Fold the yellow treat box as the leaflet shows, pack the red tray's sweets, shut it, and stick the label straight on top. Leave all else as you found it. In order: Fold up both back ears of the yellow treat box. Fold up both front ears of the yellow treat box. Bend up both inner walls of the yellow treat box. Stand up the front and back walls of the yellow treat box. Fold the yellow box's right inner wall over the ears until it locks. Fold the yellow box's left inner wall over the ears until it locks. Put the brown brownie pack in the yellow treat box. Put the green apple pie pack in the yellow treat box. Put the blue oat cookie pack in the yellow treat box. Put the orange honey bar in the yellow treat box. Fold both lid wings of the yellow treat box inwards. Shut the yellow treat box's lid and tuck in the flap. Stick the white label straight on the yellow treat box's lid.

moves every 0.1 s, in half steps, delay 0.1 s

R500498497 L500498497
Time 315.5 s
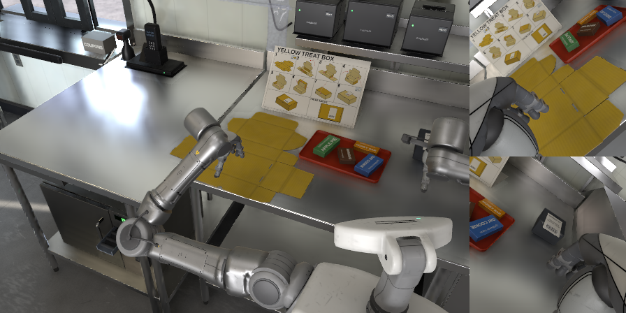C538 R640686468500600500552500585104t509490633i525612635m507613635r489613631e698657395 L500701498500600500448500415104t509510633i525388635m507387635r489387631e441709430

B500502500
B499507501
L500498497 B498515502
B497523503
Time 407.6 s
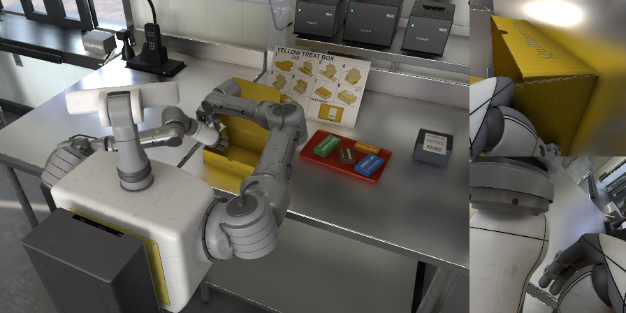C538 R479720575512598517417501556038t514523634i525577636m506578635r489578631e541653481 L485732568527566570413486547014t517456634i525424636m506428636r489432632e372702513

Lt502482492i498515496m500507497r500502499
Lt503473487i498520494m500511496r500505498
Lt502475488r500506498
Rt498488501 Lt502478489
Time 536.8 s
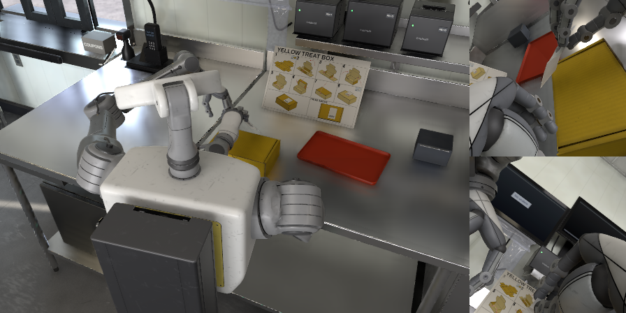C538 R507693551534548581519412544000t517543634i525557635m506558635r489554631e555731464 L486706579500600500401500511030t515472634i525426635m506427635r489425631e398672527

hold
R498530489 L530500489499508501500t500499500i500502500m500502500r500502500
R495560480 L562504482499514501500m500501500r500505500
R498568480 L583504476497518500500t501492498i499504499m500502499r500504500
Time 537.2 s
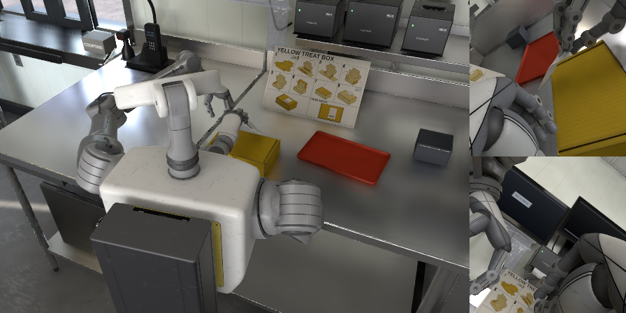C538 R506697550534548581518412544000t517543634i525557635m506558635r489554631e555731462 L489706578500600499401500514028t515472634i525427635m506428635r489426631e400672528

R499552484e507512478 L577502478497518500500t500499500i500501500m500501500r500501500
R496536490e505506487 L547500484499512501500m501500500r500501500
R493524490e502506493 L517500492t500492498i500505499m500503499
R494520487e500508492 Lt500501500i500501500m500501500r500501500
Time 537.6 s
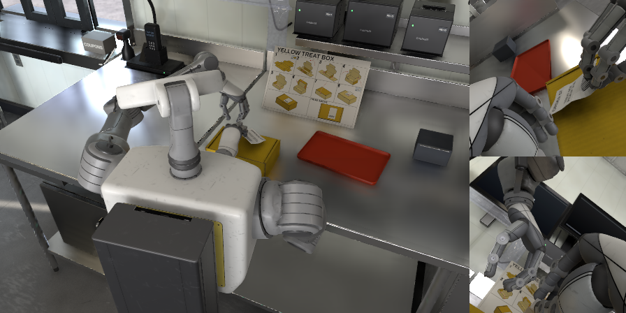C538 R506707548534548581519412544000t517543634i525557635m506558635r489554631e556735457 L502707575499600497403499524025t515470634i525429635m507428635r489429631e413672530

R495518486 Lt500498500i500501500
R498518489 Lt500491498i499505499m500503500
R499518490 Lt499503501i500499500m500499500
R499512493 Lt500495499i500504499m500502499
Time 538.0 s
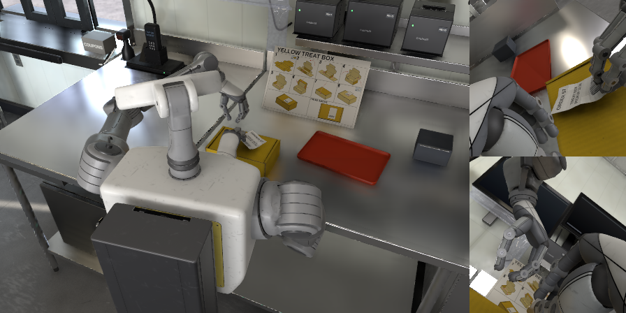C538 R505712546534548581518412544000t517543634i525557635m506558635r489554631e556737454 L502707575499600498403500524014t517462633i524434634m506431635r489430631e413672530

Lt499506502i501497501m500499501
hold
Li500497501
hold
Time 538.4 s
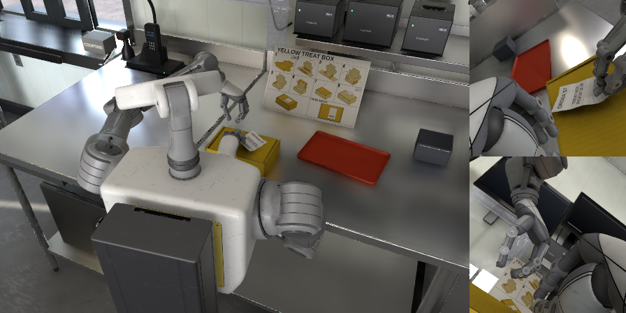C538 R505713545534548581519412544000t517543634i525557635m506558635r489554631e556738453 L502707575499600498403500524020t516467634i525432635m506430636r489430631e413672530

hold
L503498497
hold
L503498497
hold
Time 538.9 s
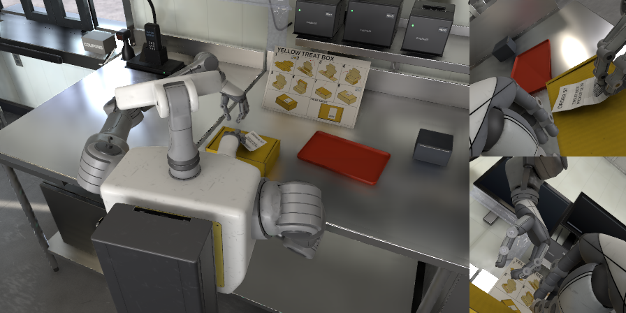C538 R505713545534548581519412544000t517543634i525557635m506558635r489554631e556738453 L502707575499600498403500524021t516468634i525431635m506430636r489430631e413672530

hold
R503494497497492494500
R503490494495482488500
R505488493494476484500
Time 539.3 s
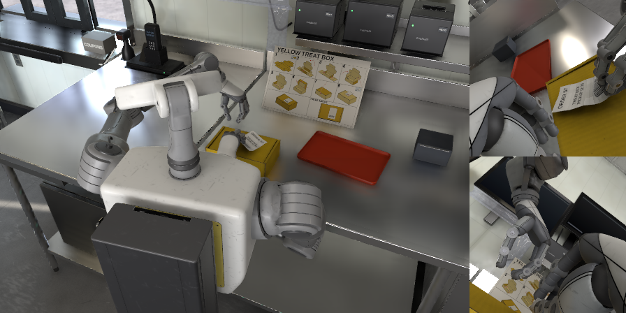C538 R505713545534548581517412545000t517543634i525557635m506558635r489554631e557737453 L502707575499600498403500524021t516468634i525431635m506430636r489430631e413672530

R505488493494476484500
R505492493494476484500
R502500493494476484500e558476501
R502506493494476484500
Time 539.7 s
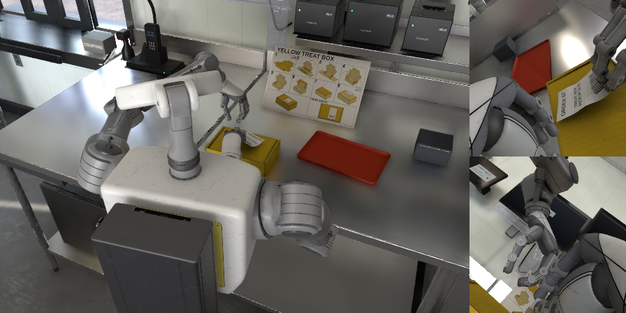C538 R505711544525549584499414551000t517543634i525557635m506558635r489554631e568734453 L502707575499600498403500524021t516468634i525431635m506430636r489430631e413672530

R503506494492478485500
R503504494495486491500
hold
hold
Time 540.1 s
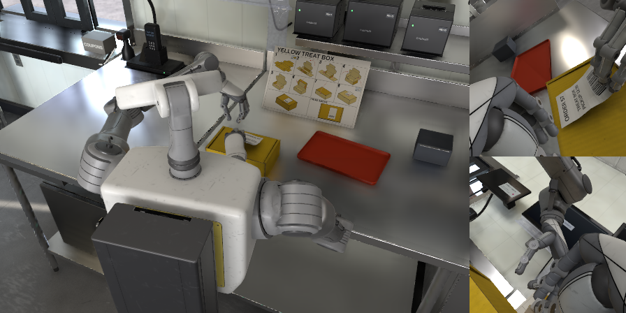C538 R505712544518550584483417553000t517543634i525557635m506558635r489554631e577730453 L502707575499600498403500524021t516468634i525431635m506430636r489430631e413672530

hold
hold
R497500497497500494500 L528500480
R493502495495498488500 L554504462
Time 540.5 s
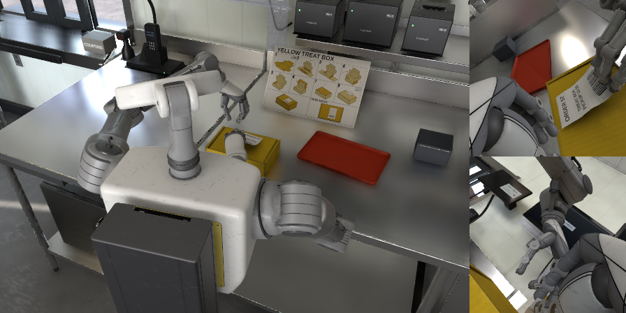C538 R505712544518550584483417553000t517543634i525557635m506558635r489554631e578730453 L502707575499600498403500524021t516468634i525431635m506430636r489430631e413672530

R495508494496498490500 L569510448
R498514491 L565516449
R499514493 L553534452e527522497
R499512496 L540546458e519526494
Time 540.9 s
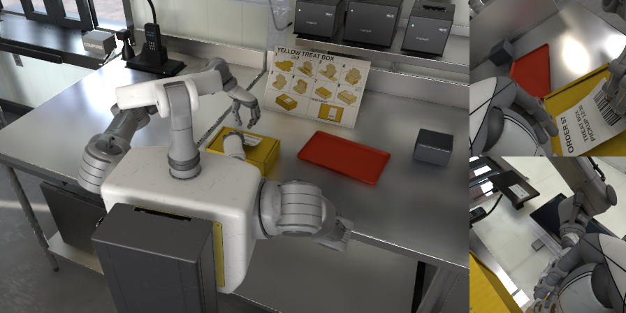C538 R504714543520551583478419555000t517543634i525557635m506558635r489554631e577730453 L514710567499600498403499524021t516468634i525431635m506430636r489430631e419675530

L520538474
L506524486
L497516494
L499514496
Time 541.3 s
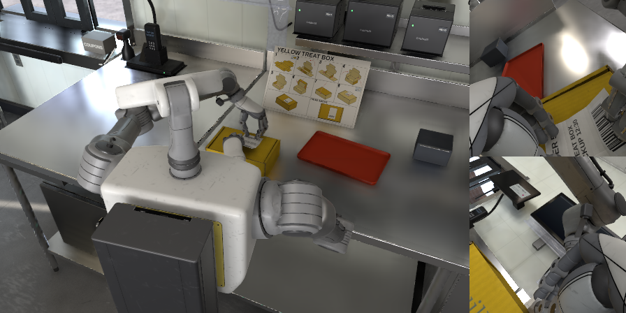C538 R504716543520551583478419555000t517543634i525557635m506558635r489554631e578730452 L519717561499600498403499524021t516468634i525431635m506430636r489430631e421679529

hold
L499506499500502500500
hold
hold
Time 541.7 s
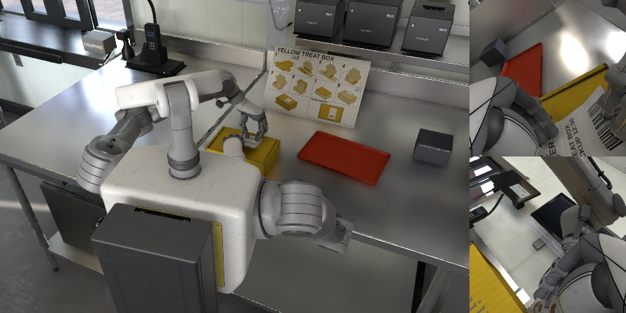C538 R504716543520551583478419555000t517543634i525557635m506559635r489554631e578730452 L519718561499600498403500524020t515468634i525431635m506431635r489430631e421680529

Lt500501500
Lm500498501
R499498499
hold
hold
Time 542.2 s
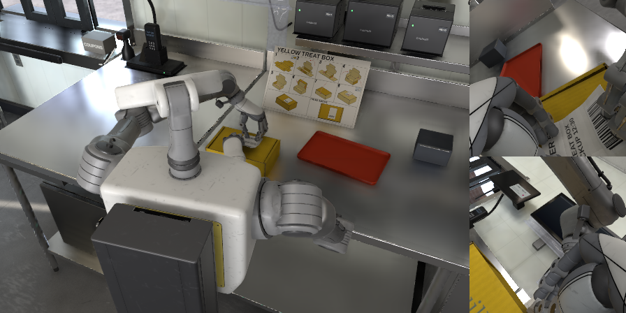C538 R504716543520551583478419555000t517543634i525557635m506558635r489554631e578730452 L519718561499600498403500524021t515468634i525431635m506431635r489430631e421680529

R497496500 L499494499
R496494501t500501500i500499500 L496484493m500497501
R496492501499500501500t500499500i500501500m500501500 L486480470
R497492500r500501500 L477484448m500501500
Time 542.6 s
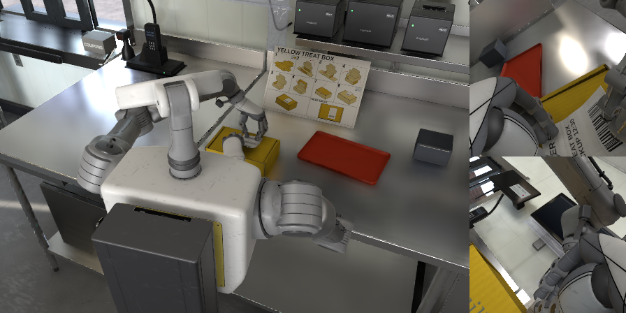C538 R504716543520551583478419555000t517543634i525557635m506558635r489554631e577730452 L519718561499600498403500524022t515468634i525431635m506430636r489430631e420680529

R496492501496500501500t500499500i500501500m500502500r500502500e501494513 L479496457
R497492503496500501500t500499500i500502500m500502500 L490508480
R500494503496500501500t500497500i500504500m500504500r500504500 L499516496
R501496501496500501500t499493500i500508500m500507500r500508500 L503518500
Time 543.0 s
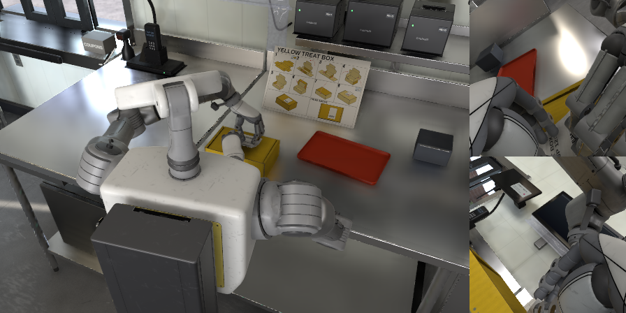C538 R503714544520554582479421557002t517541634i525558635m506560635r489555631e577730454 L516717554499600498403500524022t515469634i525431635m506430636r489430631e414681528

R500496497497500503500t499492499r500508499 L501510499
R499496496497500503500t499493499r500509500
R500496497496500501500t499495499 Lt500499500
R501496499496500501500i500501500
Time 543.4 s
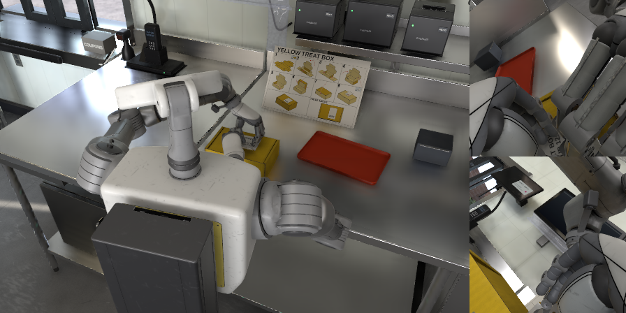C538 R503714544519556581480422559017t516533634i525566635m506566635r489564631e576730455 L516719554499600498403500525021t515469634i525431635m506431635r489430631e415682528

R501496499496500501500t500499500 Lm500499500
R502498496496500501500t500500501
R502496496497500503500
R500498497497500503500t500501501 Lt500501500m500499501
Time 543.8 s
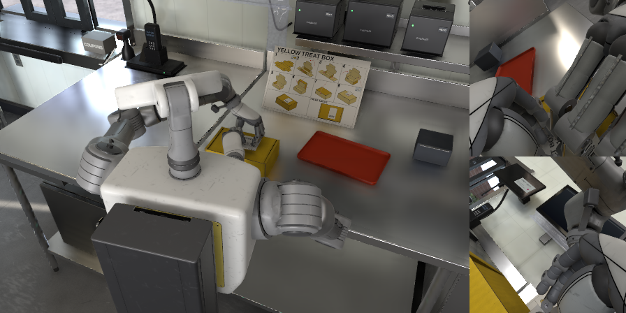C538 R503714544518559579480424561020t515531633i525567635m506567635r489567631e576729455 L516719554499600498403500525021t516468634i525431635m506431635r489430631e415682528

R501498499496500501500t500501501 Lm500499501
R500498497496500501500
R499496499496500501500t500501500
R499498499496500501500t500501500 Lm500498501
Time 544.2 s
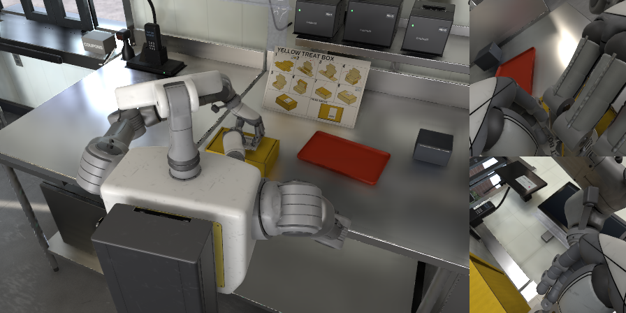C538 R503714544517561577481425563018t516532635i525567635m506567635r489567631e576729455 L516719554499600498403500525021t515468634i525431635m506431635r489430631e415682528

R500496500497500503500
R500498497497500503500 L499502499
R500498497496500501500t500502499 Lm500498502
R500496497496502501500t500503499 Lm500497502
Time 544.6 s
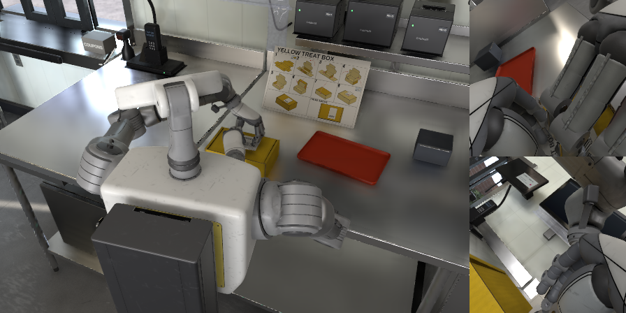C538 R503714544516563576482426565019t515532635i525567635m506567635r489567631e575729456 L516719554499600498403500525021t515468634i525431635m506431635r489430631e415682528

R499496496496502501500
R496496493497500503500
R495496488497500503500
R494494481496500501500t501503499
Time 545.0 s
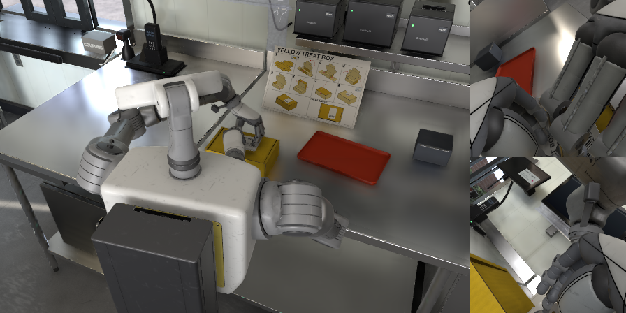C538 R503714544516566573484428568018t515532635i525567635m506567635r489567631e574730456 L516719554499600498403500525021t515469634i525431635m506431635r489430631e414682528

R486494467496500501500t501504499e492504500 Lm500496502
R479496457496500501500t500502500e489508497
R486498467
hold
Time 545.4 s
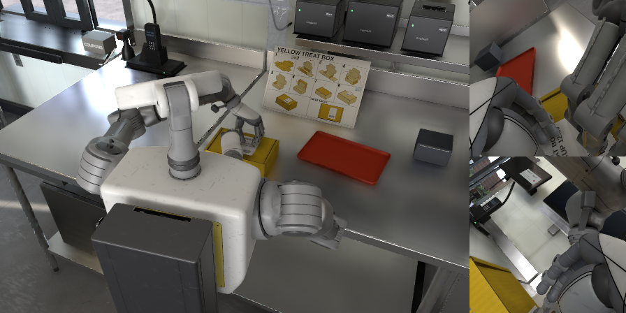C538 R501713538515568572484430570015t516535634i525567635m506567635r489567631e572731455 L516719554500600498403500524021t515469634i525431635m506431635r489430631e414682528

Rt500499500
Lm500496501
hold
hold
R522486480507510505500 L496492490500494500500
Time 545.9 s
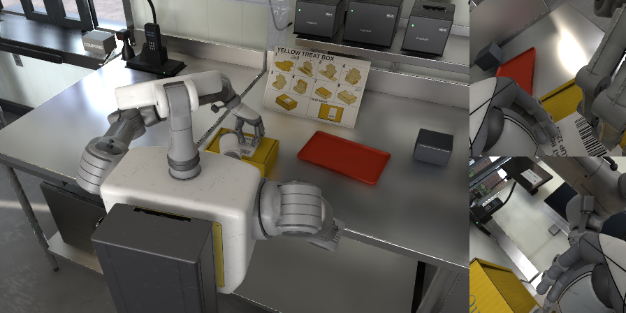C538 R500714536515568571485430570016t516534634i525567635m506567635r489567631e572731455 L516719554499600498403500524021t515468634i525431635m506431635r489430631e414682528

R546472461515518511500 L491482478500490500500m501496502
R559464449518524514500e512518460 L480480448
R561462448519526512500e512516465 L472484425m500502499
R559462449518526511500e507514466 L476498441m499503499
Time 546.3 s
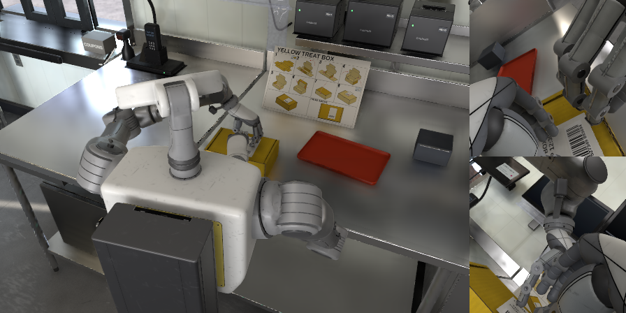C538 R509708529519563575498424564016t516534634i525567635m506567635r489567631e573734450 L513716547500600498402500520023t515468634i525431635m507427637r489430631e410683527

R558466450518526511500e506516468 L490512474
R562466452518526511500e504512469 L502518496
R559468455518526511500e503512473 L503518500m500501500
R537476469512518508500
